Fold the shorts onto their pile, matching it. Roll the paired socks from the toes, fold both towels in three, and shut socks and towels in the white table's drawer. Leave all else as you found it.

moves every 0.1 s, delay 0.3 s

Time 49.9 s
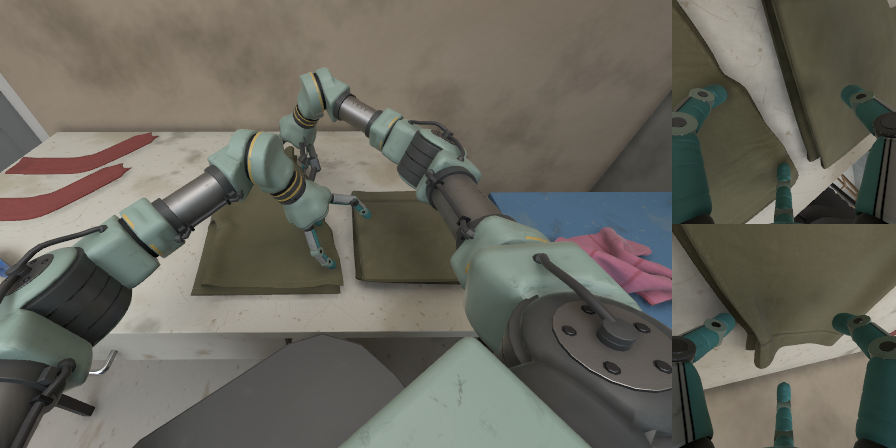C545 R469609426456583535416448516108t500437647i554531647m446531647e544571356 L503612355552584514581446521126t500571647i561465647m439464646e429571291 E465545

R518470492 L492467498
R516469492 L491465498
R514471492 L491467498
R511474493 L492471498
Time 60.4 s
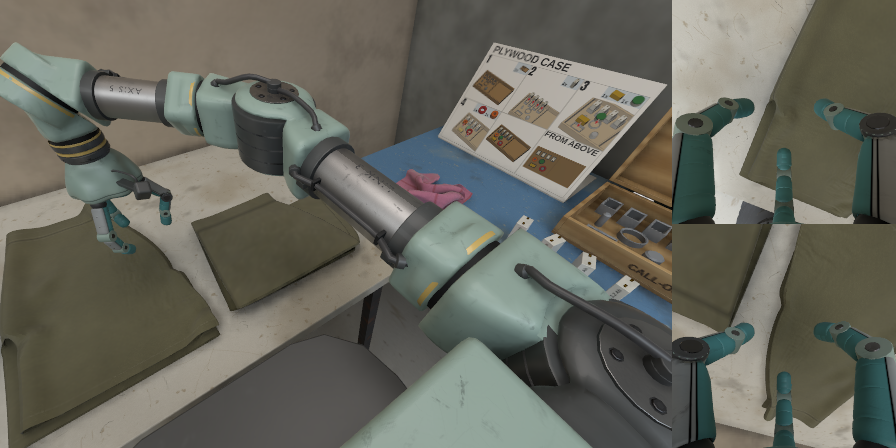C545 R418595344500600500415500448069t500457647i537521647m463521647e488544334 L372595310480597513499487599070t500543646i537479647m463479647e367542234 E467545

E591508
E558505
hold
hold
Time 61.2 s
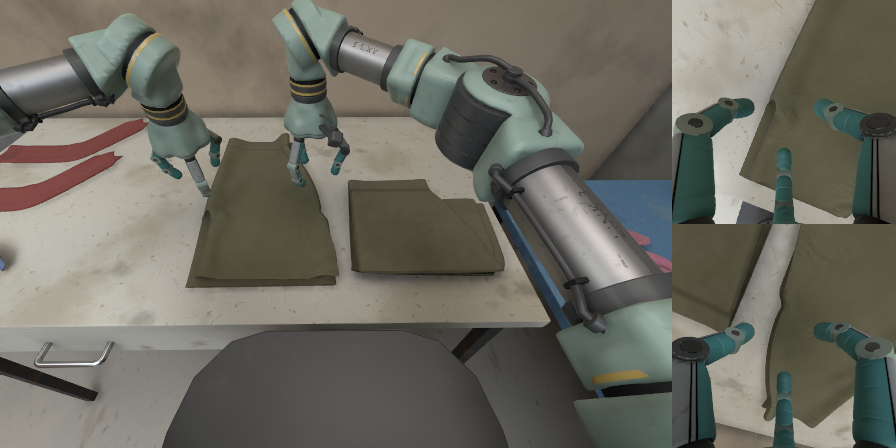C548 R491594372500600500400500502069t500457647i537521647m463521647e545543326 L434594368490597522552487584070t500543646i537479647m463479647e389542306 E500548

R501502499t500501500i499500500m501499500 L500502501499500499500i499500500m501500500
R500505499t500506499i492496498m508495498 L498505502497500499500t500493499i491505498m509505498
R500510500t500503500i497499500m502499500 L497509504496500498500t500497500i498501500m502501500
R499513500t500508499i491495498m509495498 L495512505494500498500t500491499i489506498m510506498
R499515500t500499501i502501501m498501501 L495515506493500497500t500501501i502499501m498499501
R499517500t500498500 L494516507493500497500
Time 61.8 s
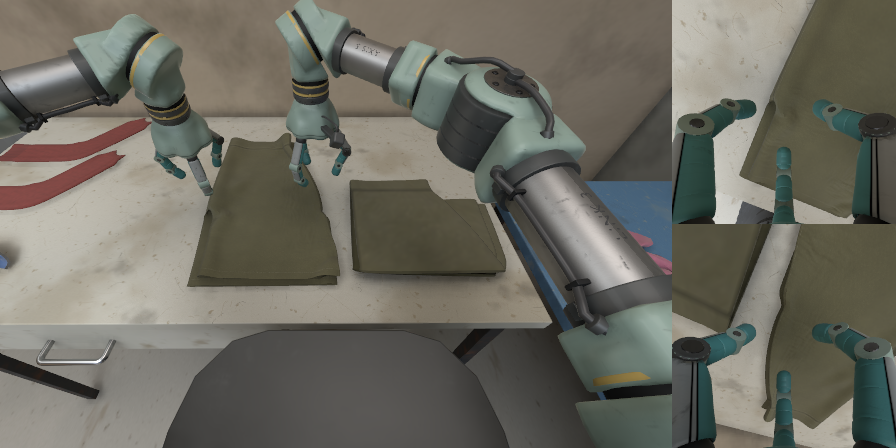C548 R491595372500600500400500502061t500461646i534519646m467519646e545544326 L433595368491598520552487584062t500540646i533481646m467481646e389542306 E500548

R499518500 L494517508493500496500m495497501
R499520501i502501500 L494518508493500496500
R499519501m499501500 L494519508493500496500
R498520501 L494519507493500497500
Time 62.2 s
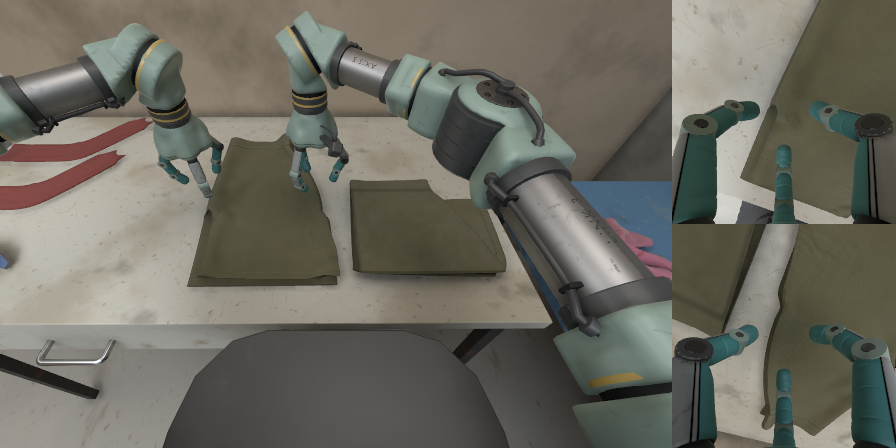C548 R490601372500600500400500502062t500461647i534520647m467519647e544548326 L431601370494599512552493585062t500539647i533481647m467481647e391545308 E500548

R499519500 L495519506494499497500
R499518499 L496517505495500498500
R500517499 L497516503496500498500
R500515499 L498515502
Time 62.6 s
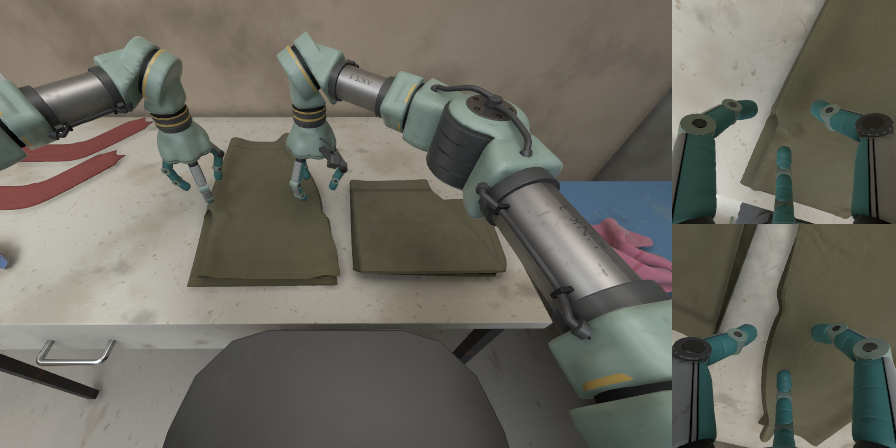C548 R490607373500600500400500502063t500460646i534520647m466520647e543552326 L429607373498600504551497586063t500540647i534480647m466480647e393548310 E500548

R500514499 L499513501
R500513498 L500512500
R501512498 L501511499
R501511498 L501511499
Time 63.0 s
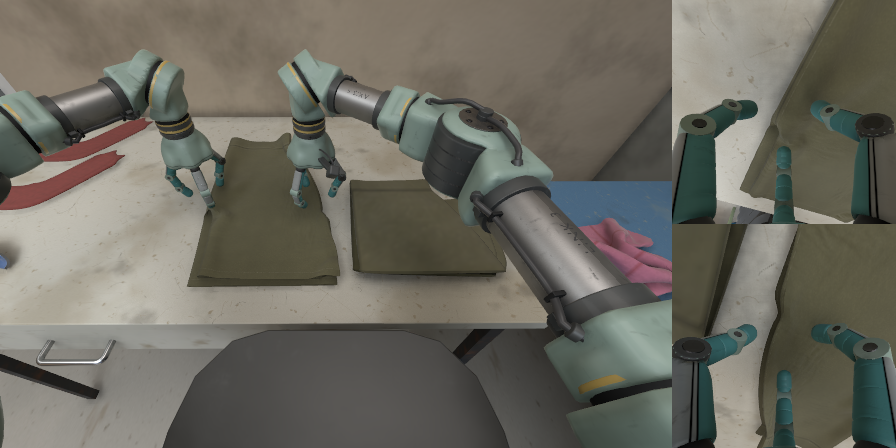C548 R489612373500600500400500502064t500460646i535520647m466520647e543555326 L428612374500600500551500586063t500540647i534480647m466480647e394551311 E500548

R502510499 L501510499
R501509499 L501509499
R501508499 L501507499
R501506498 L501505499
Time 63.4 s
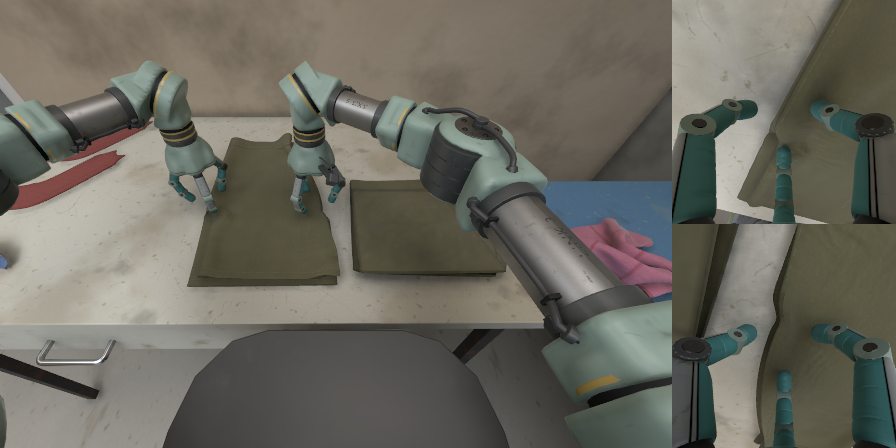C548 R489616373500600500400500502064t500460646i535520647m466520647e543557326 L428616374500600500551500586063t500540647i534480647m466480647e395553312 E500548

hold
hold
hold
hold
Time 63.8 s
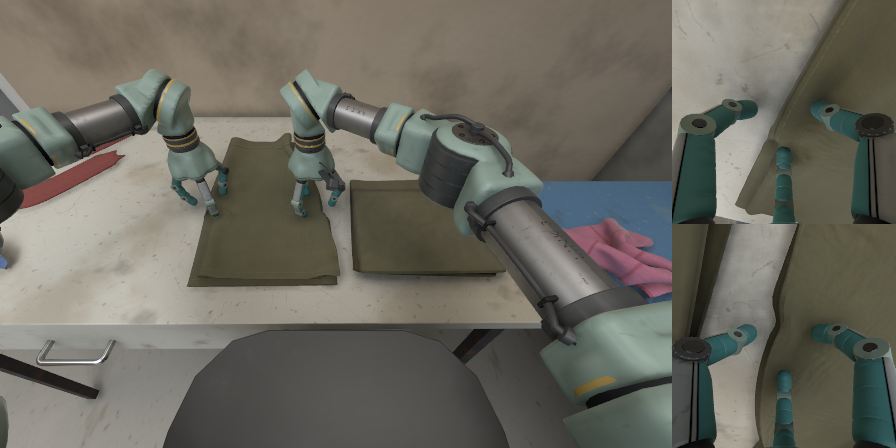C548 R489619373500600500400500502063t500460646i534520646m466520647e543559326 L428619374500600500551500586063t500540647i534480647m466480647e395555312 E500548

hold
L501499499
R503500498 L503499499
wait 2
Rm500499499
hold
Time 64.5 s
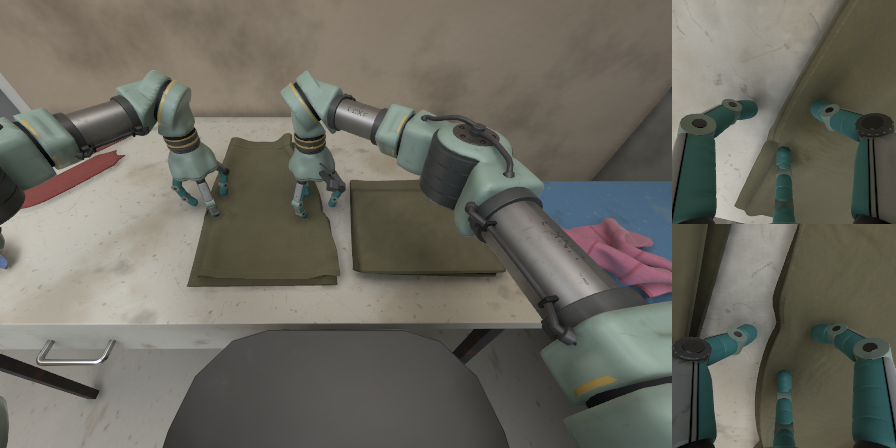C548 R490619373499600500400499502064t500460646i534520646m465521647e543560326 L429619374500600501551500586063t500540647i534480647m466480647e395555312 E500548

R502500499500500499500 Lt500501499
Rm500499500
Ri501499500
hold
R501500499t500505500i496497500m503498500 L501499499t500496501i495503500m504503500
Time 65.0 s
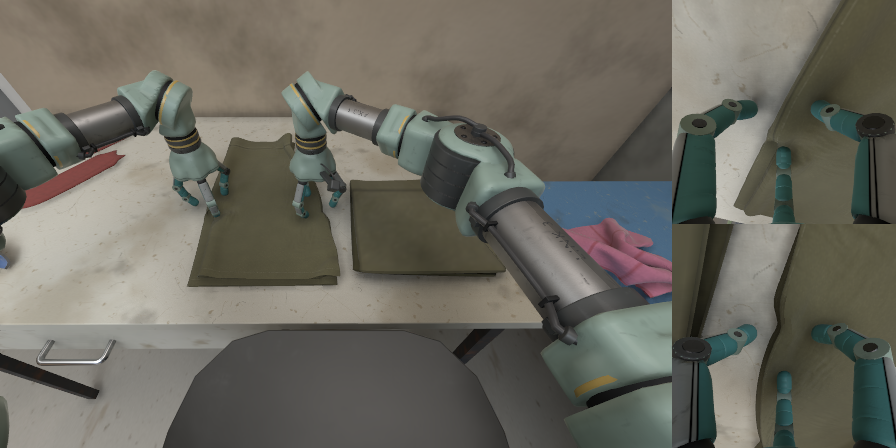C548 R490620373500600500400500502064t500460646i534521646m465520646e543560326 L429619374500600501551500586064t500540646i534480647m466480647e395555312 E500548

R500501499 L502501499
R500502498m503498501 L502502499t500496500m504503500
R499502498t500505500i496497500m503498501 L503502499t500495500i495503500m504502500
R499502498m504498500 L503501499t500494500i495503500m504502500
R499502499t500504500i496498500 Li495503500m504503500
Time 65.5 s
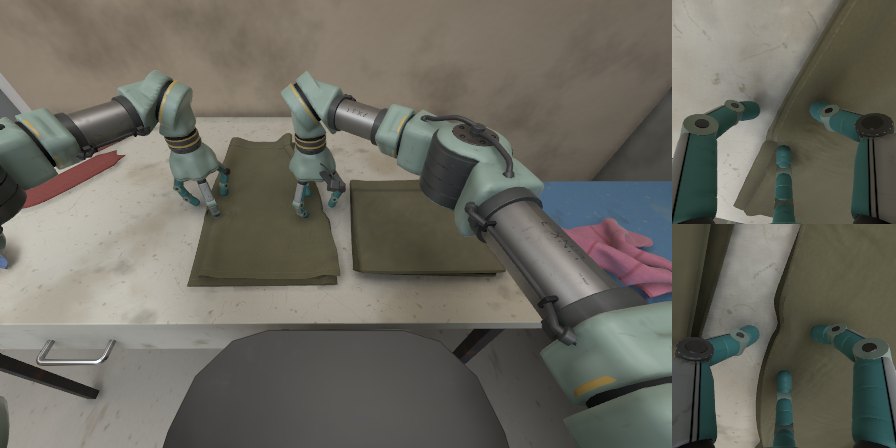C548 R490620373500600500400500502059t500464646i533519646m466519646e543560326 L429620374500600501551500586057t500537647i530483647m468482647e395555312 E500548

R499502499500500500500t500504500i496498500m505498500 L503501499t500494500i495503500m504503500
R499502499t500504500i496498500 Lt500494500i495503500m504503500
R499502499t500504500i496498500 L503501499t500494500i495503500m504503500
R499502498t500504500i495498500m504498500 Lt500494500i495503500m504503500
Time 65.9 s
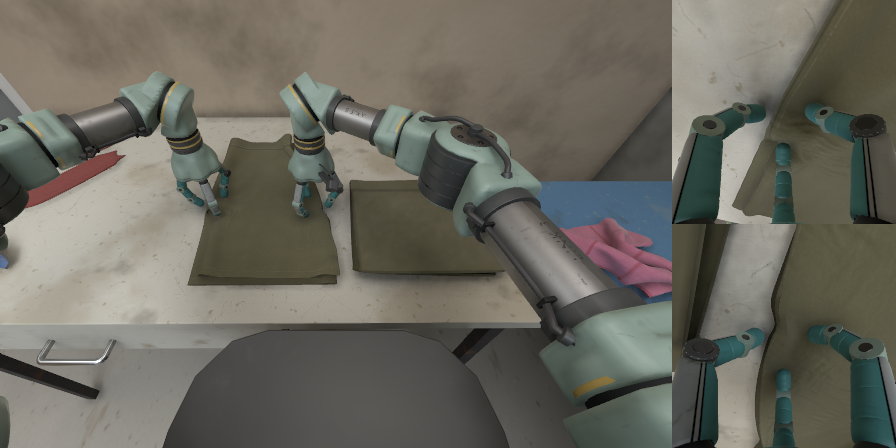C548 R489620374500600500400500502052t500469646i531517646m468518646e542560326 L430620375500600501551499586047t500533647i525486647m472483647e395555313 E500548

R498502498t500504500m504499500 L503501498t500493499i495503500m504503500
Rt500504500i495499500m504499500 Lt500493499i495503500m504503500
R498502499t500504500i495499500m504499500 L503501498t500493500i495503500m504503500
Rt500504500m504499500 Lt500494500i495503500m504503500
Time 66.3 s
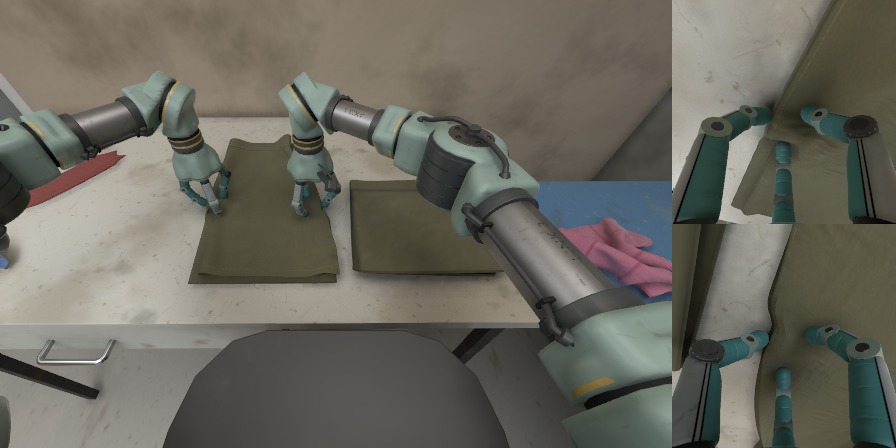C548 R488620374500600500400500502044t500474646i528515646m471515646e541560326 L430620375500600501552499586036t500527647i519489647m476485647e396556313 E500548

R498502499t500504500i495499500m504499500 L503501499t500494500i494503500m505503500
Rt500504500m504499500 Lt500493499i494503499m505504500
R498502499t500504500i495499500 L503501499t500493499i494504499m505504499
Rt500504500m504499500 Lt500493499i494504499m505504499
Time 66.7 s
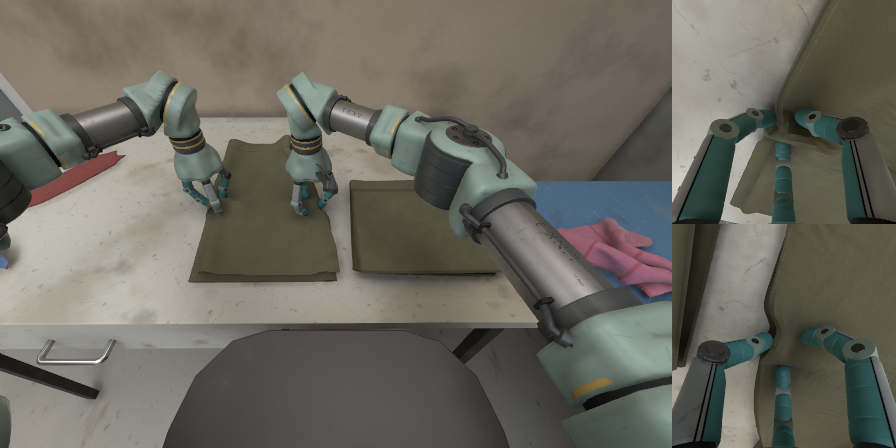C548 R488620374500600500400500502036t500479646i525513646m474514646e540560326 L431620375500600501552499586025t500521647i514492648m479487647e396555313 E500548

R499502499t500504500i496499500 L502501498t500499499i494504499m505504499
R499502498t500505500i496499500m504500500 L502501498i493504499m505504500
R498502498t500505500i496499500m504500501 L503501498i493505498
Rt500505500i496499501m504500501 L503501499i492504498m506504499
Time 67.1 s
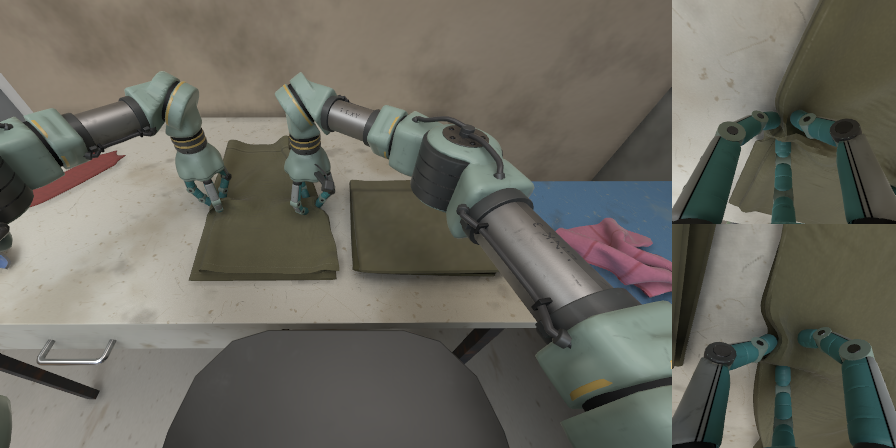C548 R487620374500600500400500502029t500484646i522511646m476512646e539560326 L432620375500600501552499586016t500516647i510494648m483489647e396555313 E500548

R498502499t500505500i496499501m504499501 Li496502498m506504499
Rt500505500i495499500m505499500 Lm504503499
Rt500506500i494499500m505499500 L502502499t500490496i484509490m514508492
Rt500506500i494499500m505499500 Lt500480490i472516479m525515482
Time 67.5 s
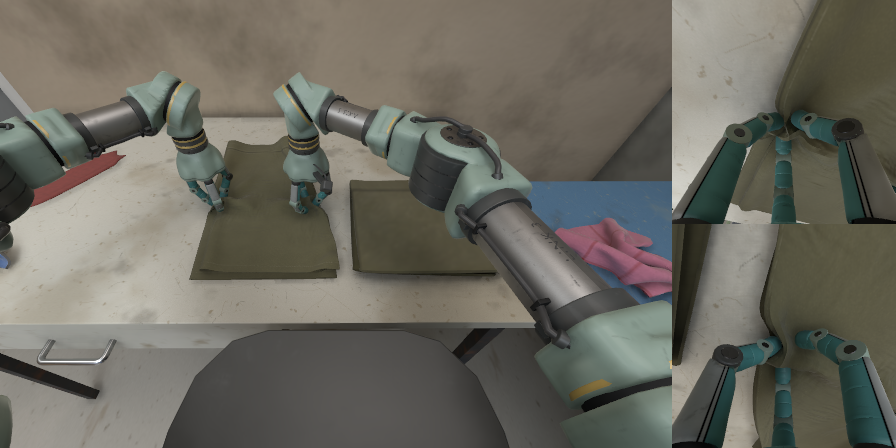C548 R486620374500600500400500502021t500489647i520509647m479511646e539560326 L432619375500600501551499586012t500517647i507496649m486491648e397555314 E500548

Rt500507499i495499500m501501500 Lt500473483i464520466m534519471
Rt500507499i497499500 L501501499t500475484i465518467
Rt500512493i486493493m514493494 Lm532518473
Rt500521486i474486484m527486485
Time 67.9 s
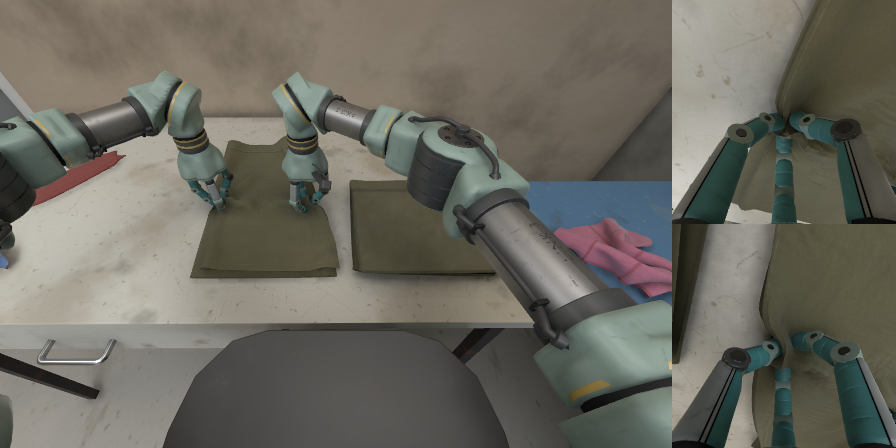C548 R486620374500600500400500502014t500494648i516508647m481510647e538560326 L433620375500600501551499586006t500514646i506499647m488494646e397556314 E500548

Rt500527479i466481473m535481475 Li466518468
Ri468481474m531482476
hold
hold
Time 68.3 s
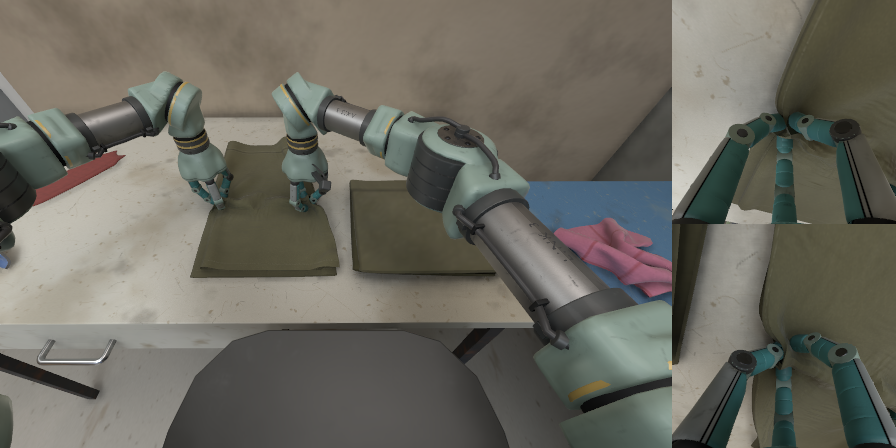C548 R486620374500600500400500502006t500498647i513508646m485508645e538560326 L433620375500600501551499586005t500514645i505499647m488494646e397556314 E500548

R501498498 L501498499
R501495498 L501495499
R501490498m530483477 L500490499
R502486498 L500485498
R502481498 L500480498
R502478498 L500478498
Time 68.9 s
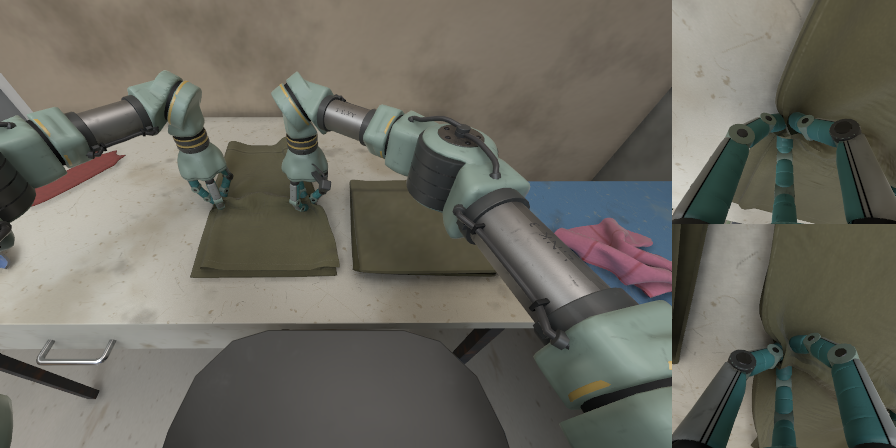C548 R486619373500600500400500502005t500499646i513507646m486508645e538560325 L433619375500600501551500586005t500514645i505499647m488494646e397555313 E500548

R502477498 L501477498
R502476499 L501476499
R502475499 L501475499
R501474499501500500500 L501474499
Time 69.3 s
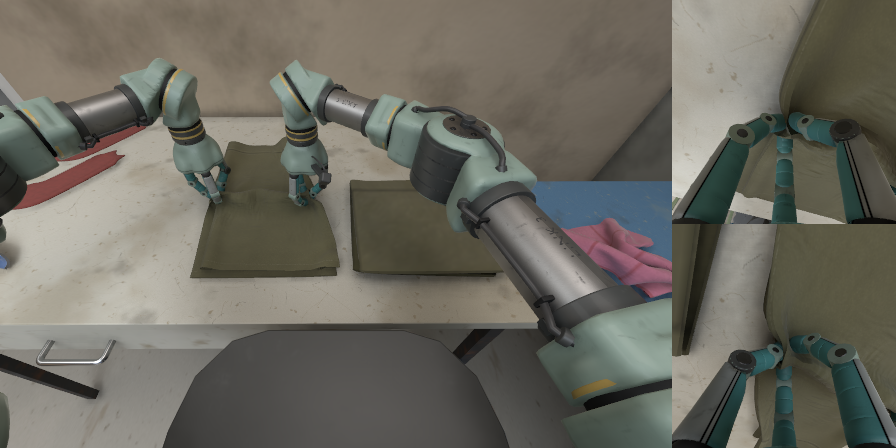C548 R486614373500600500400500502005t500499646i513507646m486508645e539555326 L433613374500600501552500586005t500513645i505499647m488494646e397551313 E500548

R501473498502500500500 L501473499502500500500
R501472498504500500500 L501471499503500500500
R502470499505500500500 L501469499505500500500
R502468499506500500500 L501468499506500500500
